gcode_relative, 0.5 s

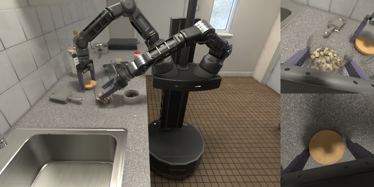R 185 -649 24, 0 0 -100, -96 26 0, 110. L 344 -516 61, 6 -79 -60, -100 -8 1, 98. Camera 1066 -309 506, -85 -1 -53, -1 100 0

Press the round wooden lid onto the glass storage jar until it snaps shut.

T1 G91 G1 X0.0 Y0.0 Z0.0 A0.0 B0.0 C0.0 S82.6
T2 G91 G1 X0.0 Y0.0 Z0.0 A0.0 B0.0 C0.0 S83.0
